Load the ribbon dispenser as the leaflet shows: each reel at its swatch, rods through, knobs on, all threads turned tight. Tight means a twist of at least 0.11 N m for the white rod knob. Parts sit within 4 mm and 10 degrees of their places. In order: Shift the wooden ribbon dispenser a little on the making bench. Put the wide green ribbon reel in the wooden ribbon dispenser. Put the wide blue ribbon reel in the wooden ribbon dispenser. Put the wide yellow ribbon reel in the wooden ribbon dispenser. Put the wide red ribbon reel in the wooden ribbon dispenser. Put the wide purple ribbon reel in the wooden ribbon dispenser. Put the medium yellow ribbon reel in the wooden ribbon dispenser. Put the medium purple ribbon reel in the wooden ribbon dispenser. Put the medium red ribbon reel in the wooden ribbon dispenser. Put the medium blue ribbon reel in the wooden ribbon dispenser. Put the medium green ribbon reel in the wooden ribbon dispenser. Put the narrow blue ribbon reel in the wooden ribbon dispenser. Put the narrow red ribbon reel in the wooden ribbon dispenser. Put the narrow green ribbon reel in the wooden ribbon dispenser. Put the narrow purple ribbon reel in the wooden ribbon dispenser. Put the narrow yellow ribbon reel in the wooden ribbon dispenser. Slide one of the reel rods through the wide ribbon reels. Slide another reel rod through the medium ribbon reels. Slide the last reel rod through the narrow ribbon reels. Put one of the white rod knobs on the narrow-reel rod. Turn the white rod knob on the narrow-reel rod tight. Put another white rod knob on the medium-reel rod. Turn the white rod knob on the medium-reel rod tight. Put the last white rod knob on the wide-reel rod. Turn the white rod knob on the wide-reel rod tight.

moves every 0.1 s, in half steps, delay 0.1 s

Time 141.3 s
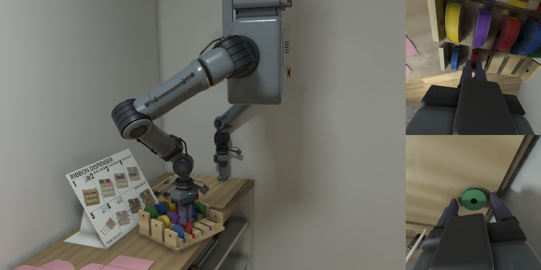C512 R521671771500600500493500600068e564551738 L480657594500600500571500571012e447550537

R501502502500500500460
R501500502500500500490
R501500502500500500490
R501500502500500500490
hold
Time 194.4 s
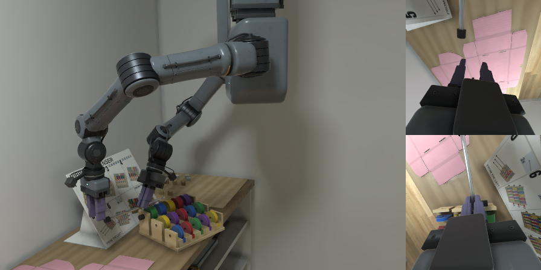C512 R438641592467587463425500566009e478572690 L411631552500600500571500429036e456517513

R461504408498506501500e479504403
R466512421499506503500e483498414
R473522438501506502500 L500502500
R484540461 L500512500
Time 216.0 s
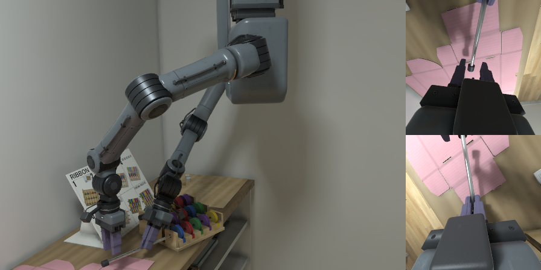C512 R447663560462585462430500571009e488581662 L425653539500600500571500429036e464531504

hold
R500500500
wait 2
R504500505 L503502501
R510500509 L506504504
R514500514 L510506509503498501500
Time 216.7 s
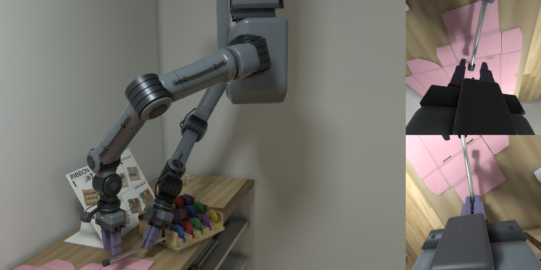C512 R448663561462585462430500571009e488581663 L425654539500600500571500429036e464531504

R517500517 L512506513
R522500523 L514506514500500500500
R529500529 L516508517
R534500532 L516512519e496504510
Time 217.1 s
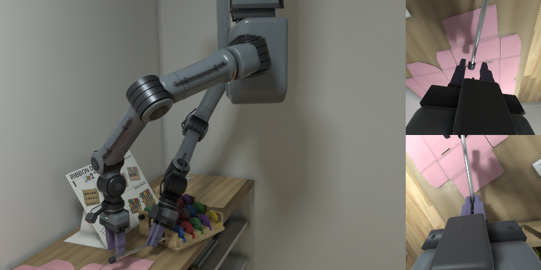C512 R453663566462585462430500571009e490582670 L428655542500600500571500430036e464532504

R532500532 L517514517
R526502526 L512518513
R521502520 L510524509
R513500512 L504526505
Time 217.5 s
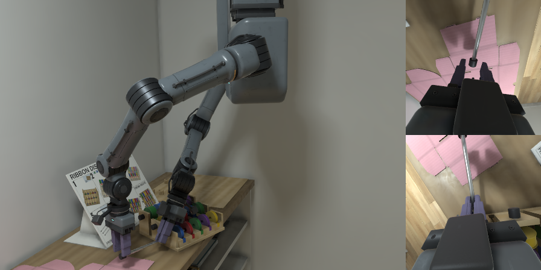C512 R459663572462585462430500571009e491583676 L431659545500600500571500430036e464535506

R505500507 L501526502500500500464
R501500502 L499520498
L500512500
hold
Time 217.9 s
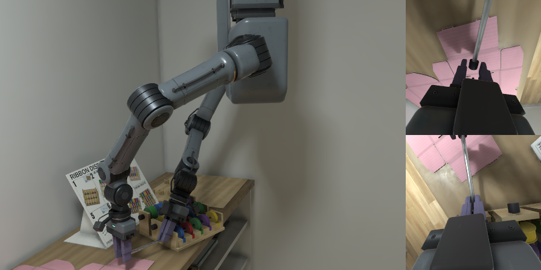C512 R460663573462585462430500571009e492583677 L431664545500600500571500430020e464538508

hold
hold
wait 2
R499500498501500502513
hold
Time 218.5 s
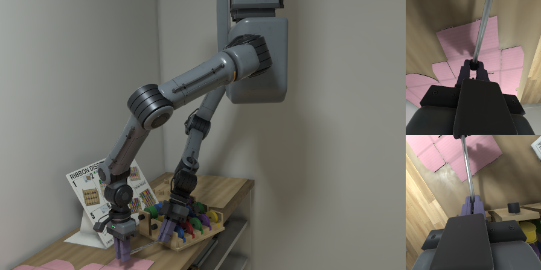C512 R460663573462585463430500571009e491583677 L431664545500600500571500430019e464538508

hold
hold
hold
hold
hold
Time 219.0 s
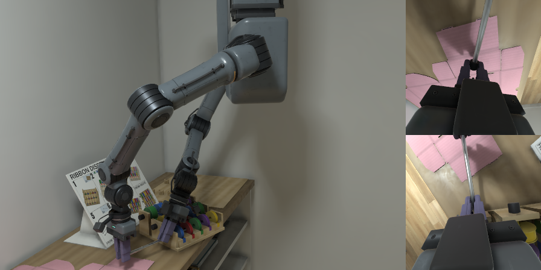C512 R460663573462585463430499571022e491583677 L431664545500600500571500430019e464538508

hold
R501488502 L499500498
R501466502
R498440501e491494521
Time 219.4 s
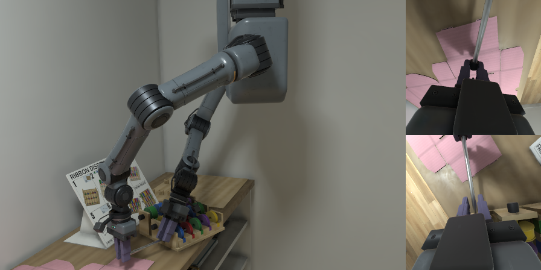C512 R460659573462585463430499571022e491583678 L431664545500600500571500430019e464538508

R498416501e491494525
R498414516499504498500e502498532 L501498504
R498432538499510496500 L507496508
R496458564500516494520 L515498516
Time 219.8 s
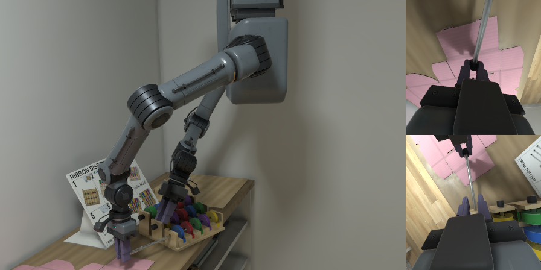C512 R459642577461585463432501573022e492582686 L432664546500600500571500430019e464538508

R492482587501520491500 L522498522
R491496602500524489500 L529500529
R492500609501526491500e547492574 L533500534
R491500607499526492500e545488570 L536500537
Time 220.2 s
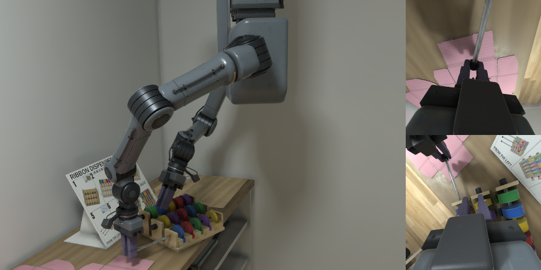C512 R458640598462587470446505584037e502582701 L438663552500600500571500430019e464539508

R488498606498524490500e549488564 L536500537
R491498607500524489500 L538500536
R491498607501526491500 L538500536
R493500606501526491500 L536500535e495506515
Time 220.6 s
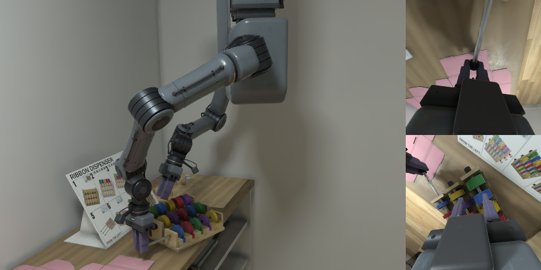C512 R455639622463590477463509593042e513579714 L446663560500600500571500430019e464541510

R493500606500524489500 L534500536e493502516
R495502605500524489500 L532500532
R498504604501526491500 L532500530
R501506605501526491500e522462549 L528498527
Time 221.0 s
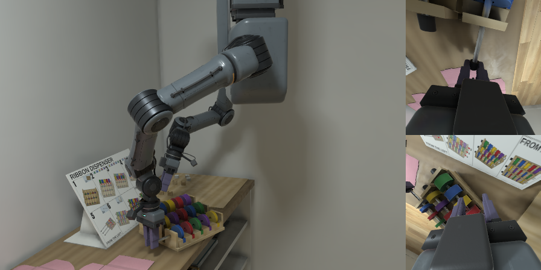C512 R454639645466593483482511598042e522574724 L454664567500600500571500430019e463542514

R504506606500524489500e518456551 L522500523
R507506605500524489500e520452550 L516500519
R511508603498526490500 L514500514
R513510603499526492500 L511498511
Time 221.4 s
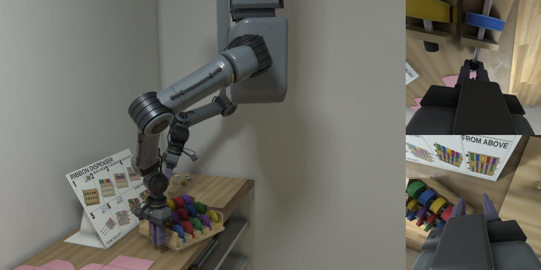C512 R456641668471595489502513599042e526563735 L457664571500600500571500430019e463544516

R517514603501526491500 L510498509
R520514604500524489500 L507500508
R521514606500524489500 L507498506
R522514603501524491500 L505498507
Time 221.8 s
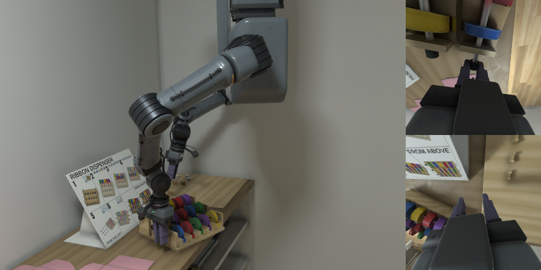C512 R460644691476597493522512597042e531551744 L459664573500600500571500430019e463544517

R522516603501526491500
R523516605498526490500
R523514605498524490500
R524514604500524489500
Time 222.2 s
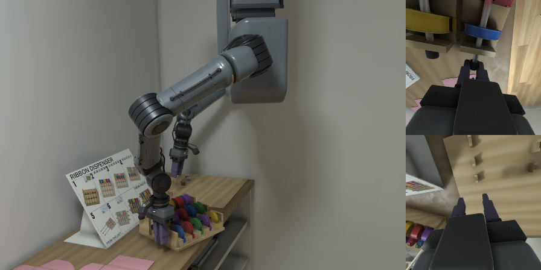C512 R465647714482598497541510591042e532539749 L459664573500600500571500430019e463544517

R524516604501526491500
R524516604501526491500
R524514604500524489500
R523514605500524489500
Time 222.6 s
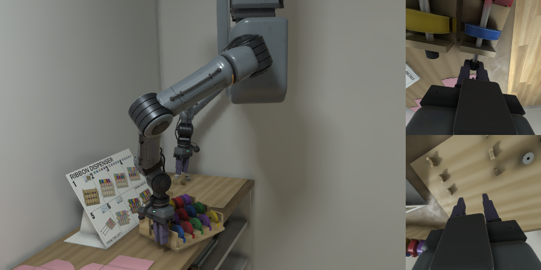C512 R470651737489599499558507581042e532532752 L459664573500600500571500430019e463544517

R524514604501526491500
R524514604501526491500
R523516605500524489500
R519520591499520492500
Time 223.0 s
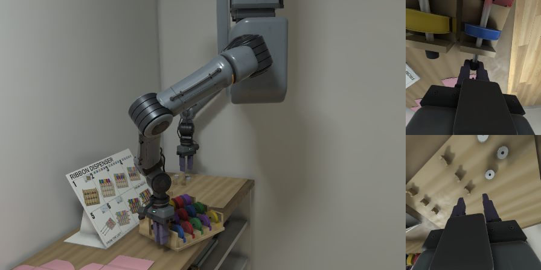C512 R475654760497600500573502568042e532535751 L459664573500600500571500430019e463544517

R517528569500516494500
R512532540500510496500
R504530516
R500520504
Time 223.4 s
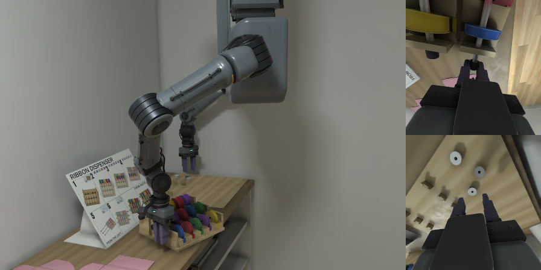C512 R477660770500600499578501562042e529543748 L459664573500600500571500430019e463544517

R500510500
R501502502502500499500
hold
hold
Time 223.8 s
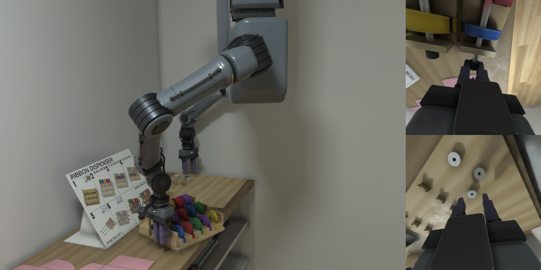C512 R477662770500600500578500562042e529544747 L459664573500600500571500430019e463544517

hold
hold
hold
R503498503
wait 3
L499500498
L493500494500500500500
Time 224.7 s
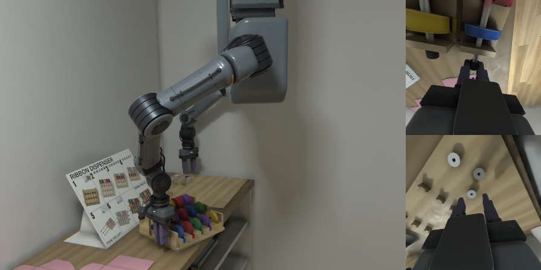C512 R477661770500600500578500562042e529544747 L459664573500600500571500430019e463544517

R500500500 L493498492
L493498494498500501510
L497498497500500500506
hold
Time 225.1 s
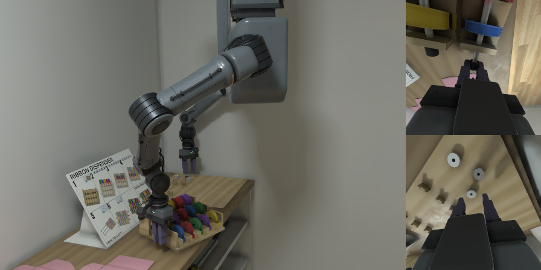C512 R477661770500600500578500562042e529544747 L458664572500600499571500429019e463544516

hold
hold
L502502499500500500475
hold
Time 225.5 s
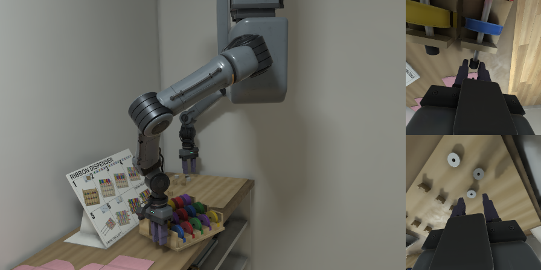C512 R477661770500600500578500562042e529544747 L458663572500600500571500430020e463544516

hold
L500500500
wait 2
L501500502502500499500
L503498501503500497500
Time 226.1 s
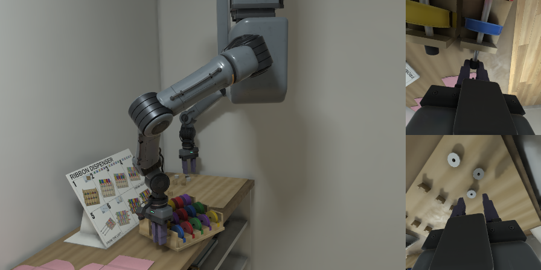C512 R477661770500600500578500562042e529544747 L458663572500600500571500430019e463544516

L506498504503500497500
L505498507
L506500509
L507500506
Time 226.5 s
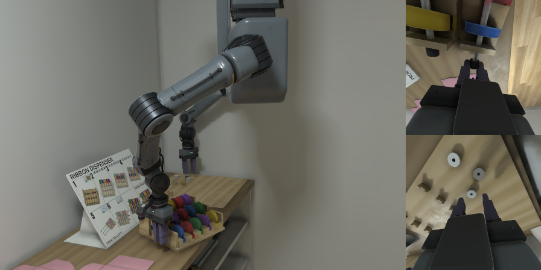C512 R477661770500600500578500562042e529544747 L459663573501600501571500430019e463544516

L504498505
hold
hold
R497510499 L503500503
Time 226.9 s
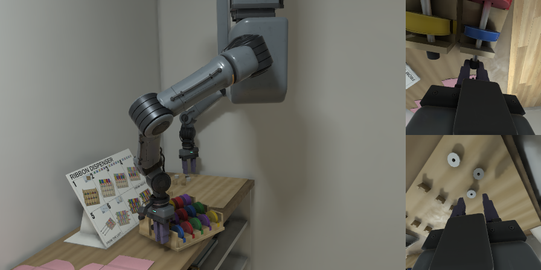C512 R477661770500600500578500562042e529544747 L460663573501600501571500430019e463544516

R495520498 L507500508
R494528496 L509500507
R495532498 L507500508
R497530499 L507500508
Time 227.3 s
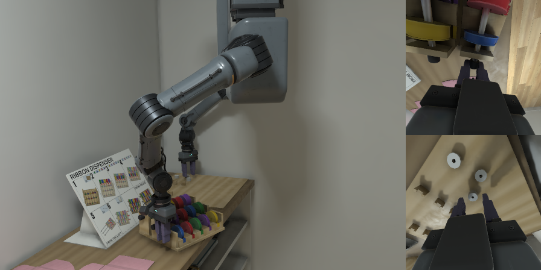C512 R476667769500600500578500562042e526549745 L461663575501600501571500430019e463545517

R498526501500500500460 L507498508
R498518501500498500460 L507498508
R500510500501500502460 L507500506
hold
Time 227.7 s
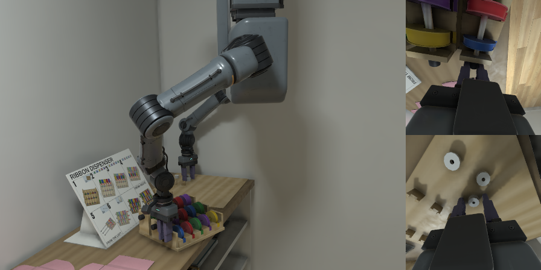C512 R476671770500600500578500562034e525552742 L462663576501600501571500430019e463546518

R502500499500500500466
hold
R498500501
hold
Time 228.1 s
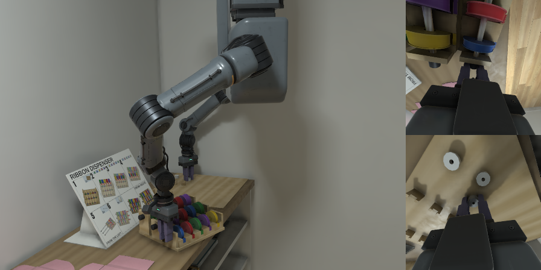C512 R476671770500600500578500563024e525552742 L463663577501600501571500430019e463546518

hold
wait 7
R499500498
hold
hold
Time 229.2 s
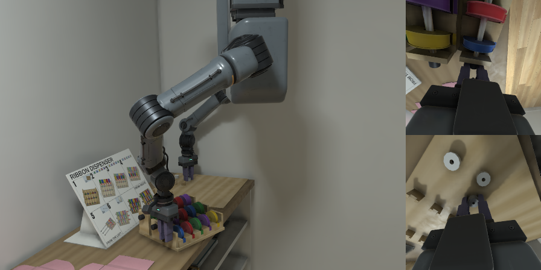C512 R476671769500600500578500562024e525552742 L463663577501600501571500430019e463546518

hold
R500480500498500501500
R502456495496502501500 L500500500498500501500
R508438482488504507500e536438535
R515436457477506512500e543424537 L500502500500500500500
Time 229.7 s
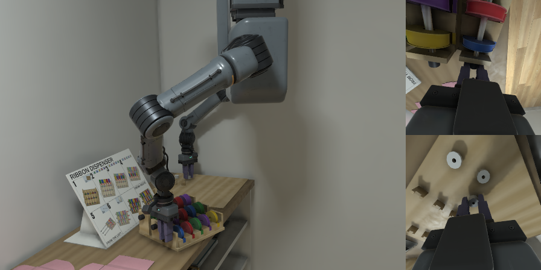C512 R476665768498600498579502562024e529545747 L463663577501600501571500430019e463546518

R524456430471508514500 L500500500
R531484410470510516500
R535498400470510516500
R535500400470510516500
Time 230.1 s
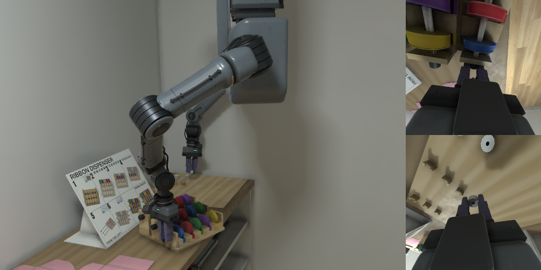C512 R482657752487597479581523554024e540534751 L463663577501600501571500430019e463546518

R534500402470510516500
R534500402470510516500
R534500402470508516500
R534500402470508516500e558518477
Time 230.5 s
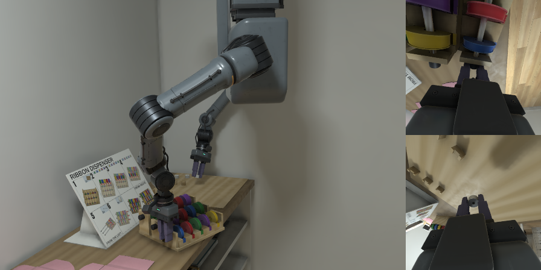C512 R489657731474588459581543541024e553536748 L463663577501600501571500430019e463546518

R534500402472510516500
R536500402472510516500 L500500500
R535500400470510516500
R534500402470510516500
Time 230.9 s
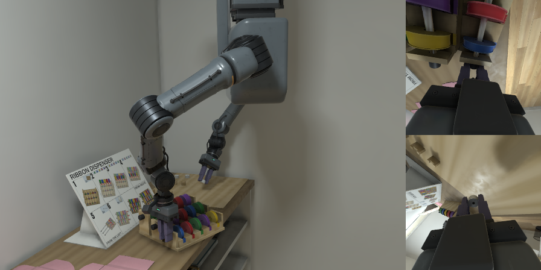C512 R497657709461573444577559524024e566542740 L463663577501600501571500430019e463546518

R534500402472508516500
R534500402472508516500
R534498402472510516500
R536500402472510516500
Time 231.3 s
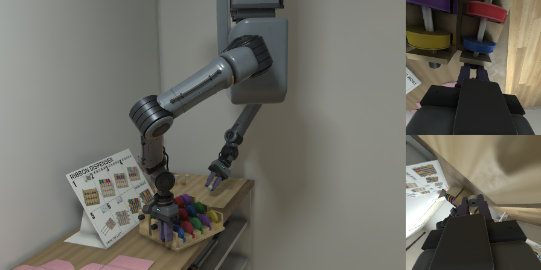C512 R504657688449554433570571504024e576550730 L463663577501600501571500430019e463546518

R534500402472508516500e521538451
R532498403470508516500e513540452
R534500402471508514500
R535500400471510514500
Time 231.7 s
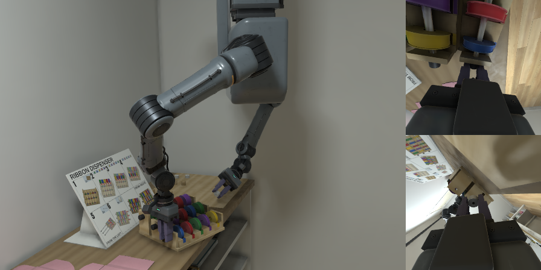C512 R512657666439532428560578483024e580559718 L463663577501600501571500430019e463546518

R534500402472510516500
R534502402472508516500
R528506409473506513500
R521510418478506511500
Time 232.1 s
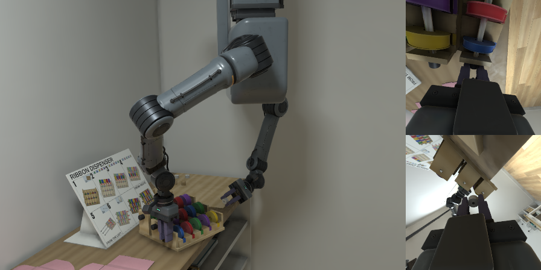C512 R519657644431509428550578462024e579570704 L463663577501600501571500430019e463546518

R503520443488504507500
R489526468
R485518484
R493508492
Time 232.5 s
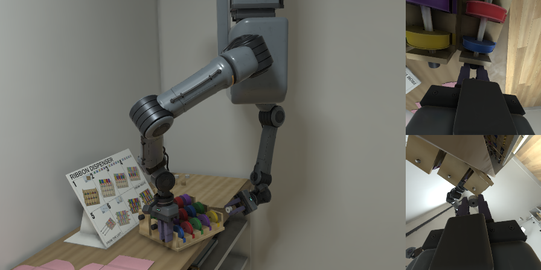C512 R519661634429499429545577455024e573577697 L462663577501600501571500430019e463546518

R496502495
hold
hold
R500500500
